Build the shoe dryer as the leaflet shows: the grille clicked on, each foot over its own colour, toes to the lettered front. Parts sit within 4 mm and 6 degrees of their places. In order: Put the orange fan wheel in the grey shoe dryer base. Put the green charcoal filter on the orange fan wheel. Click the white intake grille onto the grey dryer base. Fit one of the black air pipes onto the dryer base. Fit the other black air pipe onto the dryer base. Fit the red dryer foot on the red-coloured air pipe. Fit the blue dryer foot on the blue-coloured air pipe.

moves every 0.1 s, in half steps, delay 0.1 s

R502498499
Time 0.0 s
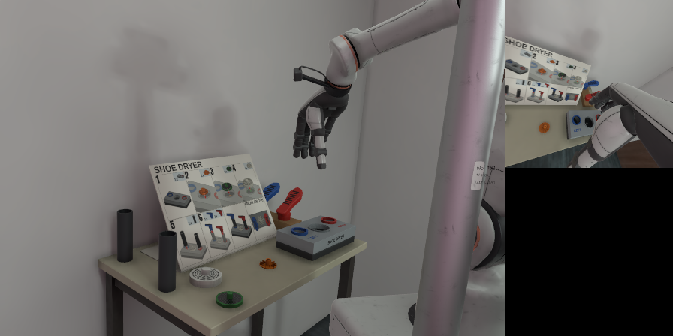C511 R540539508500600500479500598136t521485675i530648677m506649678r482650673l460647646e601460387

Ri499500500m500498500
Ri497500500m500473498r500485502l500497502
Ri494500500m501437479r501441491l502469509
Ri493500499m502422446r502416458l509424494
Rm503443439r503428424l511413455
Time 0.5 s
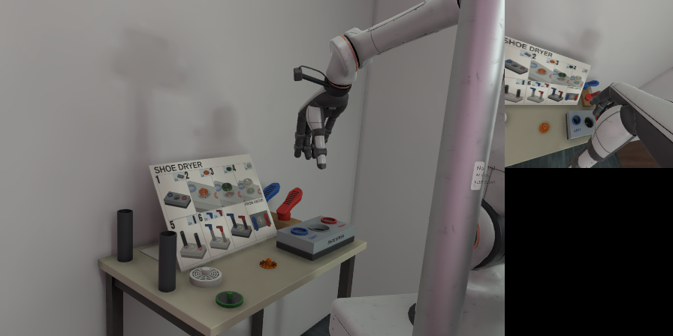C511 R540539508500600500479500598119t521485675i525648677m506602667r483610671l461628653e601460387

Rm502476455r501466433l506444432
Rm501495482r501493464l502483451
Rm500498491r501500491l501500480
Rt505501501i502505499m500500494r501500497l501500496
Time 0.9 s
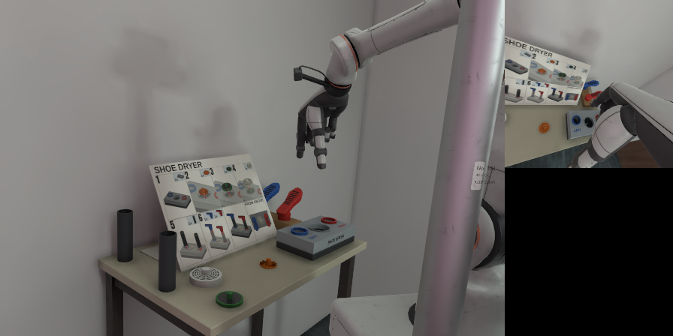C511 R540539508500600500479500598097t521484675i522643678m509562611r485557596l469554591e601460387

Rt507516502i509506499m500500495
Rt505530504i509484504
Rt501542505i508477505
Rt497520504i503477504
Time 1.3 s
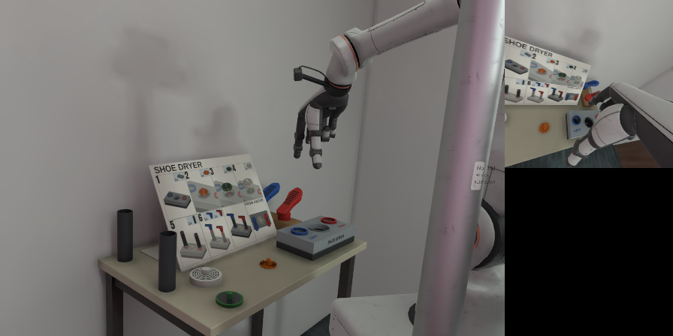C511 R540539508500600500479500598075t527504678i531638680m508562606r486557594l470554588e601460387

Rt498510501i500477501
Rt501516498i499477500
Rt502520498i498477499
Rt502519497i498478497
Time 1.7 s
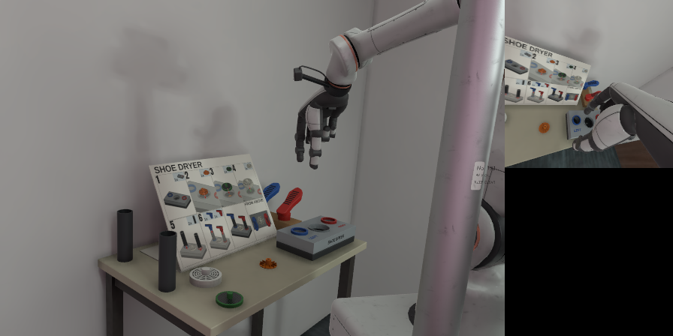C511 R540539508500600500479500598033t526530681i531607682m508562606r486557594l470554588e601460387

Rt502513497i499484497
Rt501508497i499489497
hold
Ri500498499
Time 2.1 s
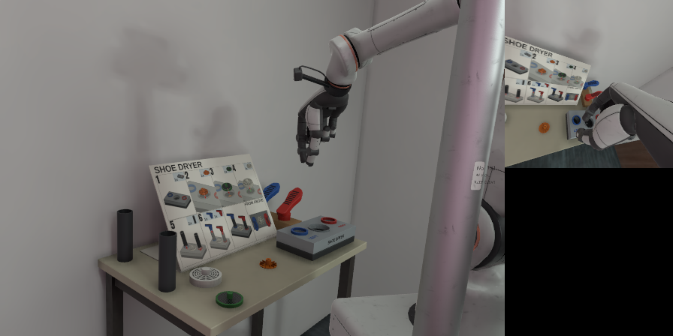C511 R540539508500600500479500598006t528547677i530587679m508562606r486557594l470554588e601460387

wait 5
R501502497
R496508495
R490526494500502500500
R485546492500504500500
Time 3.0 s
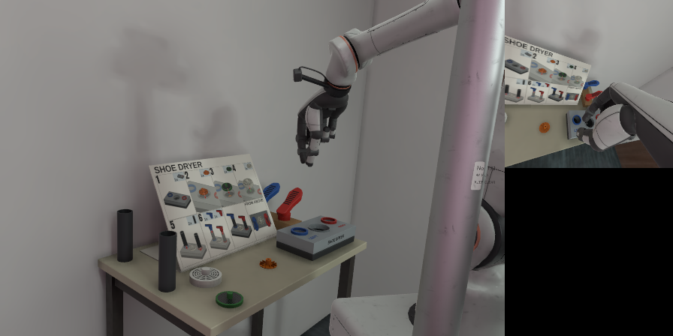C511 R539539508500600500479500598005t528548677i530586678m508562606r486557594l470554588e601460387

R477568489500508500500
R469582491500510500500
R464594499500512500500
R465598510500512500500
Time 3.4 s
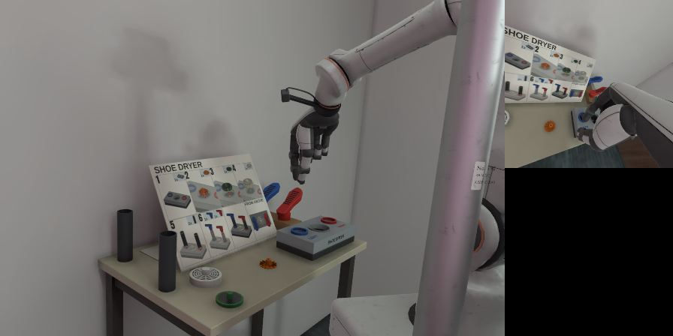C511 R534553506500600500484500599005t528548677i530586678m508562606r486557594l470554588e599459392

R466600521501514502500
R468596531503516501500
R472596534503516501500
R474596530501516502500
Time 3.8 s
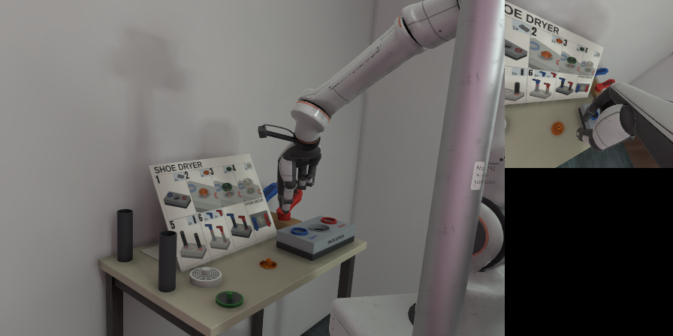C511 R526575510500600499495501600005t528548677i530586678m508562606r486557594l470554588e588459407

R480596518501518502500
R482588509503518501500
R486572502503516501500
R491556500503512501500
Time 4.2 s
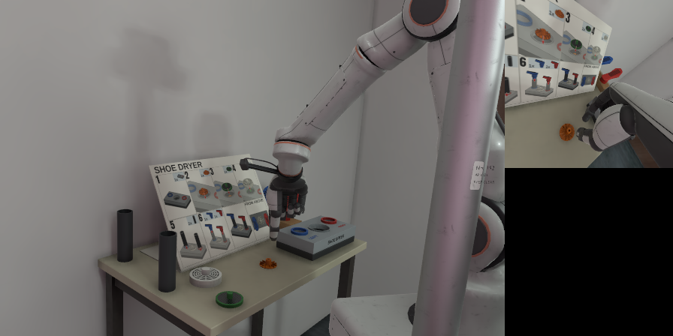C511 R521596515500600499507501600005t528548677i530586678m508562606r486557594l470554588e574463423

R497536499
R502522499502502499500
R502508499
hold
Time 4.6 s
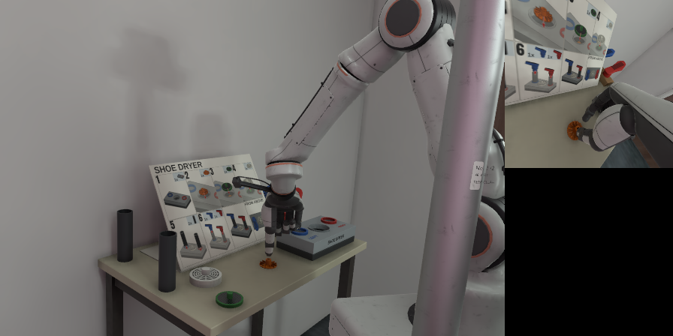C511 R519605515500600500513500599005t528548677i530586678m508562606r486557594l470554588e568467428

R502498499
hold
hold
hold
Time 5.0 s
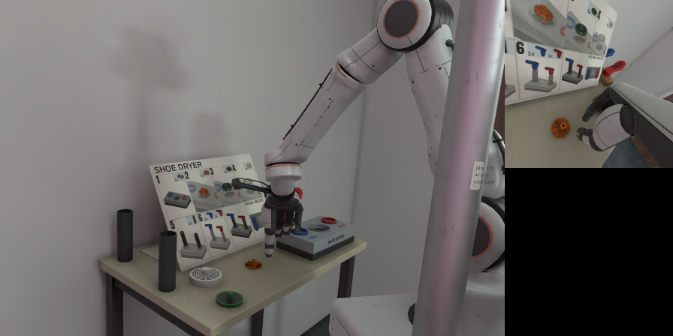C511 R519606515500600500513500599005t528548677i530586678m508562606r486557594l470554588e568467429

hold
R502492499
R497486499
R489484496
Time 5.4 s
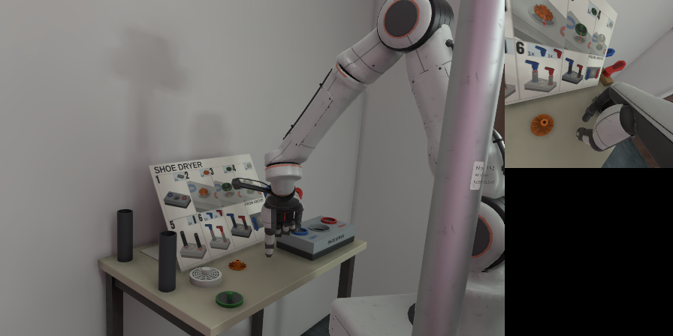C511 R519605515500600500513500599005t528548677i530586678m508562606r486557594l470554588e568467428

R480488494
R477502493
R481516493
R489520496499500503500
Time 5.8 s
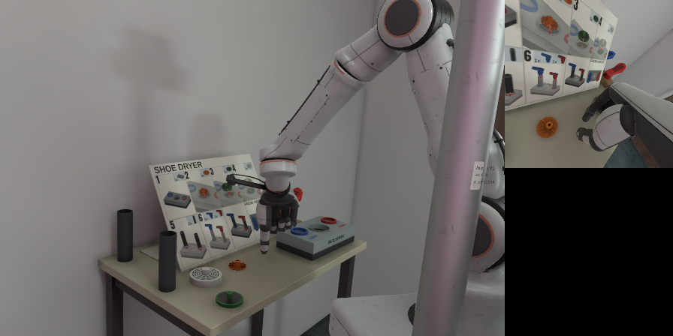C511 R515604514500600500513500599005t528548677i530586678m508562606r486557594l470554588e567467428

R497514499
R502506499
hold
hold
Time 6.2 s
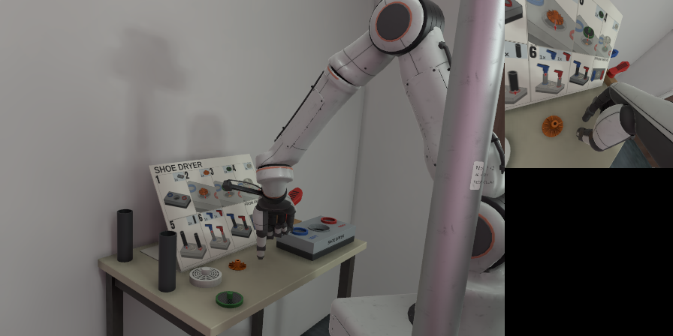C511 R514607514499600500513500599005t528548677i530586678m508562606r486557594l470554588e565468430

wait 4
R499490498
R496480497
R484472494
R470470492
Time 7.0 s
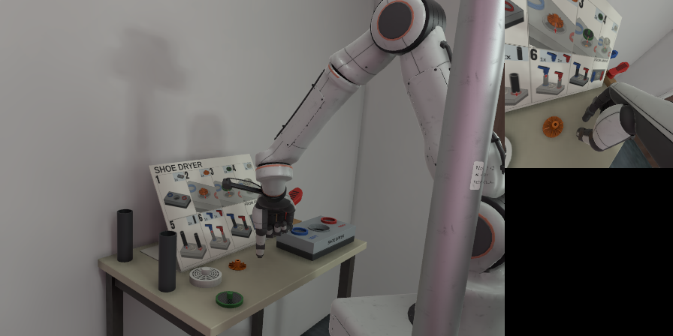C511 R513605513499600500513500599005t528548677i530586678m508562606r486557594l470554588e565468429

R455480489501500497500
R447498487
R450516488
R463524491
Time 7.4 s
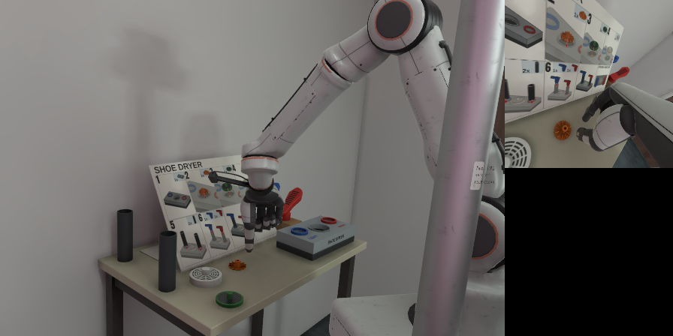C511 R504602511500600500513500599005t528548677i530586678m508562606r486557594l470554588e562468428

R480522494
R494516496
R499508498
hold
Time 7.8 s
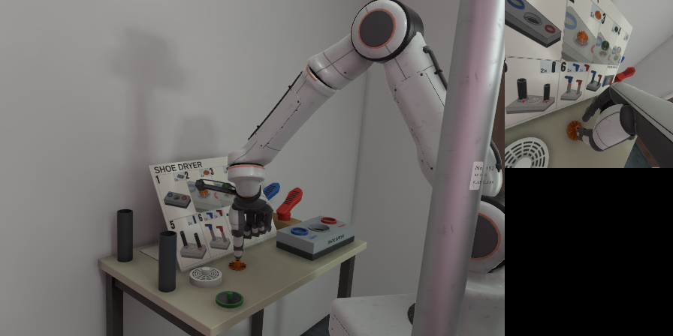C511 R498607510501600500513500599005t528548677i530586678m508562606r486557594l470554588e557472430

hold
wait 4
R504500498
R506504499
R506508499
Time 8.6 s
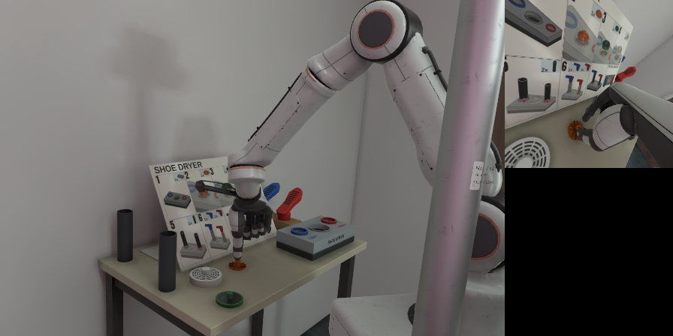C511 R498607510500600500513500599005t528548677i530586678m508562606r486557594l470554588e557472430

R504508498
R502508499
R502510499
R502510499
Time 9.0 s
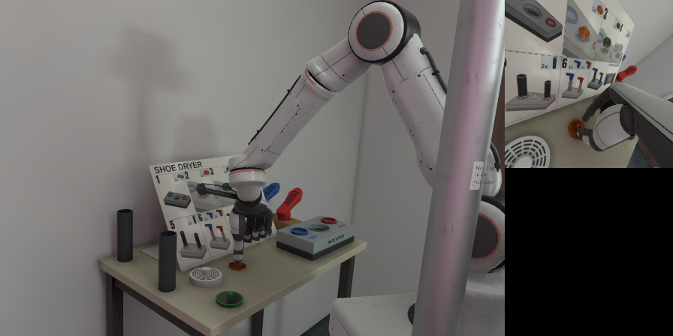C511 R498610510500600500513500599005t528548677i530586678m508562606r486557594l470554588e556472431

R502508499
R502508499
R502508499
R502508499
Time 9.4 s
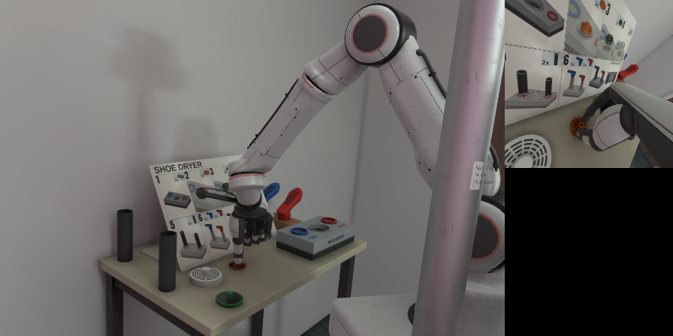C511 R498612510500600500513500599005t528548677i530586678m508562606r486557594l470554588e555473432

R502498499
hold
hold
hold
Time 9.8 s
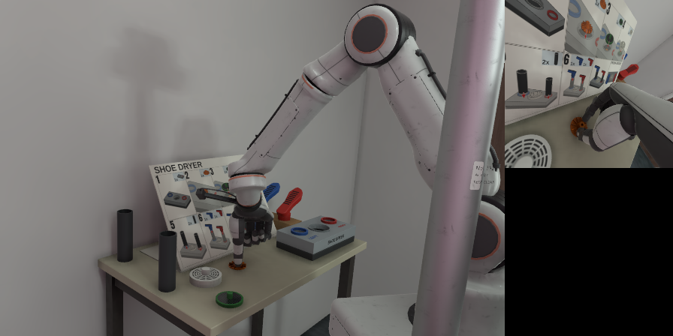C511 R498612510500600500513500599005t528548677i530586678m508562606r486557594l470554588e555473432

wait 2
R504498498t501501501i501498500
Rt501503500i500496499
Rt501504500i500496499
Rt502506499i500496499
Rt502507499i501496499
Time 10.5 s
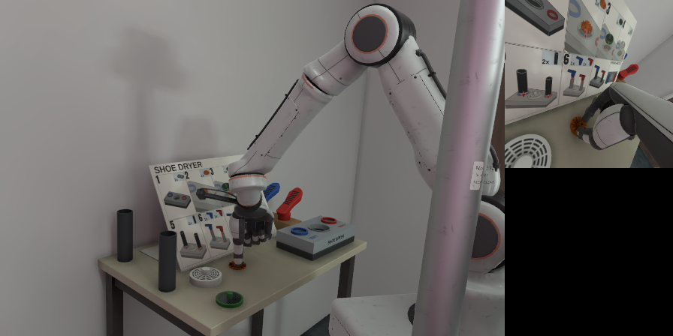C511 R498612510500600500513500599002t529549677i530583677m508562606r486557594l470554588e555473432

hold
Ri500495498
hold
hold
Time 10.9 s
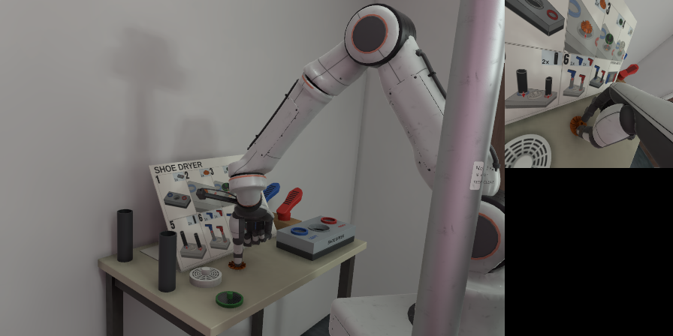C511 R498612510500600500513500599000t530551677i531583677m508562606r486557594l470554588e555473432

R502492499
R502486499
R502480499
R504476500
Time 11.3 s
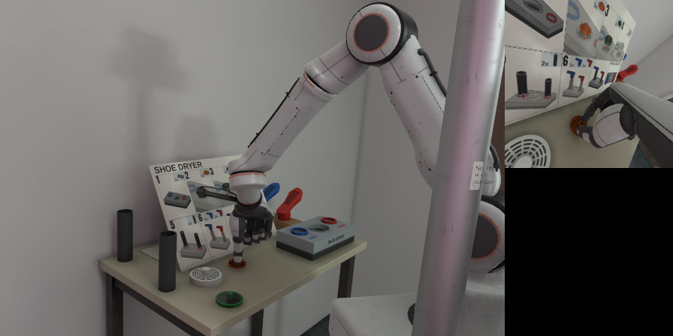C511 R498611510500600500513500599000t530551677i531583677m508562606r486557594l470554588e555473431

R515476508500502500500
R528478517
R543474530500506500500
R556468538500508500500
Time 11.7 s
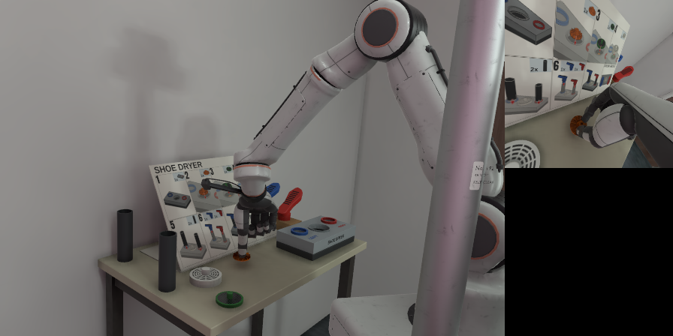C511 R502606513500600500514500599000t530551677i531583677m508562606r486557594l470554588e559471430

R568460545500510500500
R575456550500512500500
R580454555500514500500
R580454555500514500500
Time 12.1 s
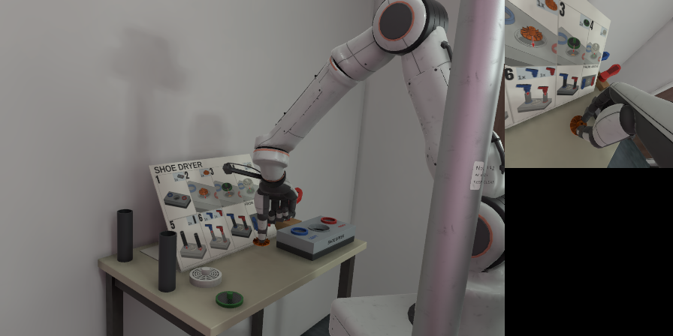C511 R517597523500600500522500597000t530551677i531583677m508562606r486557594l470554588e567468430

R578458556502514499500
R581464559502514499500
R584476560502514499500
R586486559502514499500
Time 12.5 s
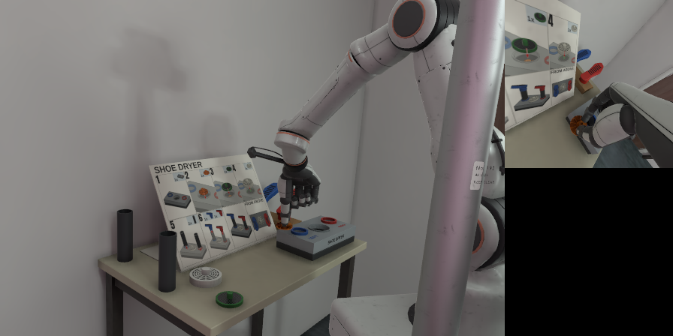C511 R534589536499600500532501595000t530551677i531583677m508562606r486557594l470554588e574466431

R587498560501514497500
R583506558501514497500
R575510550502514499500
R565510542502512499500
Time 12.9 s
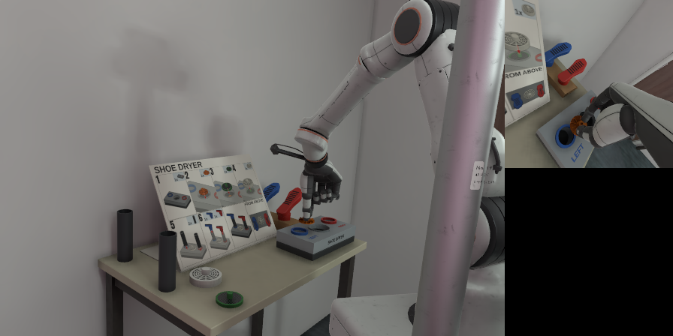C511 R553590549500600499542501591000t530551677i531583677m508562606r486557594l470554588e577468437

R550512531502508499500
R535512523
R518514509
R505512502
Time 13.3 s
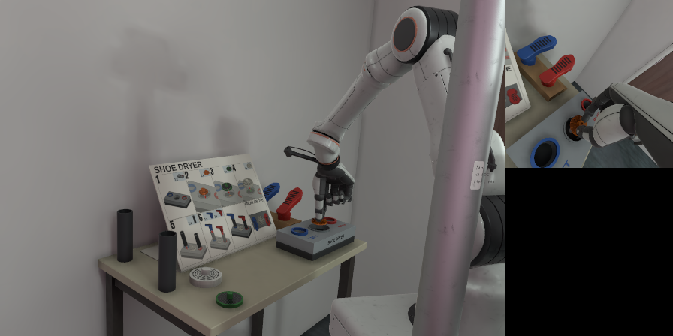C511 R562592556499600499546501589000t530551677i531583677m508562606r486557594l470554588e579470443

R499508498
hold
R501500497502500499500
hold
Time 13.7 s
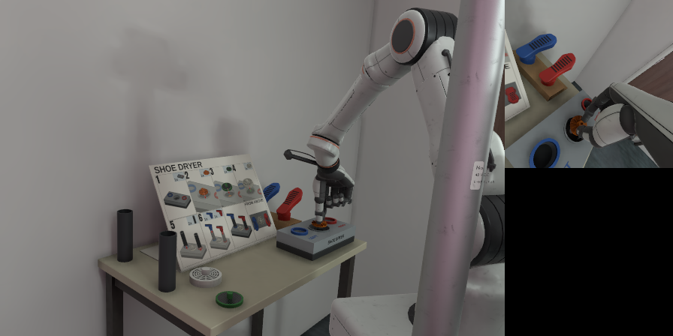C511 R562594556500600500546500589000t530551677i531583677m508562606r486557594l470554588e579471444

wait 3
R501498497
R500500496
R500502496
R500504496
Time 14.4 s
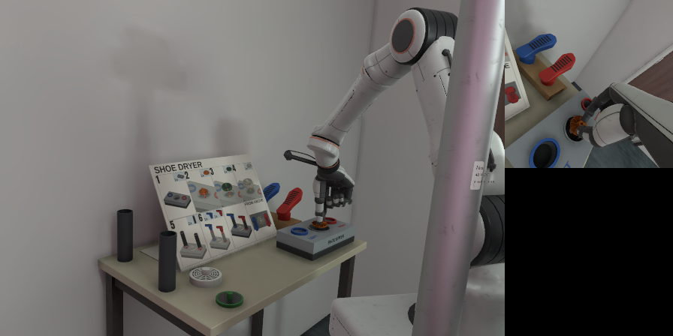C511 R562594555500600500546500589000t530551677i531583677m508562606r486557594l470554588e579471443

R500506496
R501508497
R502510499
R502510499
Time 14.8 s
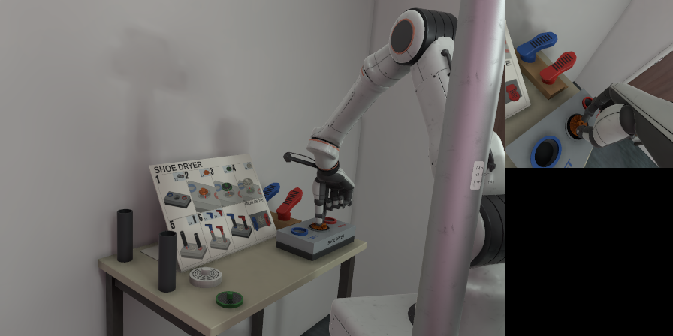C511 R562596555500600500546500589000t530551677i531583677m508562606r486557594l470554588e579471444

R502508499
R501508497
R501510497
R501510497
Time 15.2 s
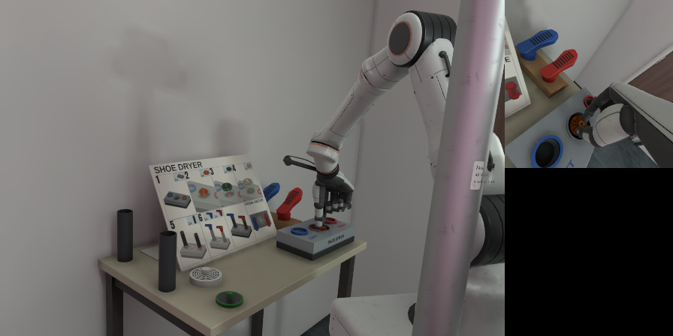C511 R562598555500600500546500589000t530551677i531583677m508562606r486557594l470554588e578472445

R502508499
R502508499
R502510499
R501510497
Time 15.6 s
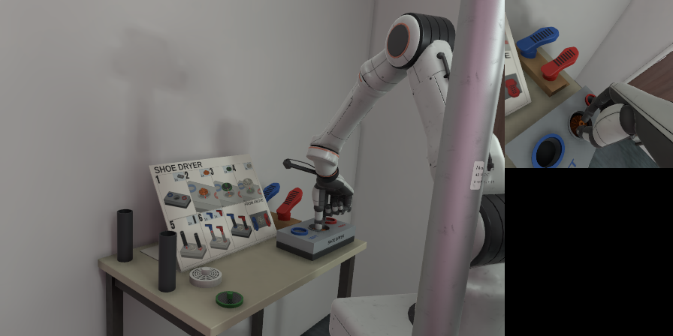C511 R562601555500600500546500589000t530551677i531583677m508562606r486557594l470554588e578473446

R501510497
R502508499
R502508499
R502508499
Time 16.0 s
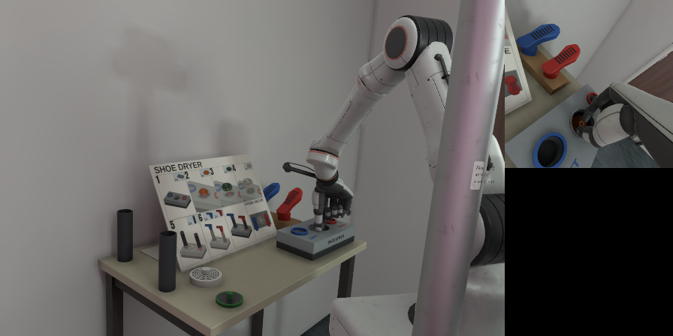C511 R562603555500600500546500589000t530551677i531583677m508562606r486557594l470554588e577473448

R501498497t502505499
Ri500497499
hold
hold
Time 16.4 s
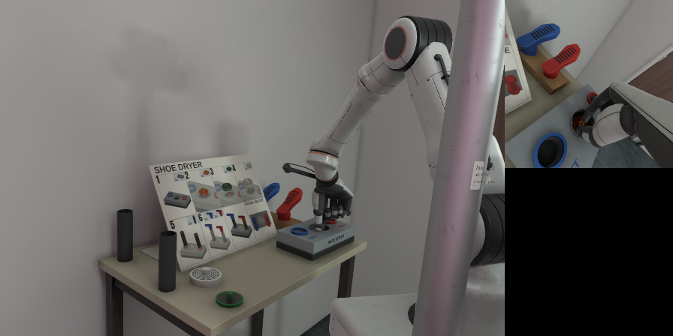C511 R562604555500600500546499589000t531551678i531582677m508562606r486557594l470554588e577474448

hold
Rt500505499
Rt501498499i500502500
hold
Rt502498499
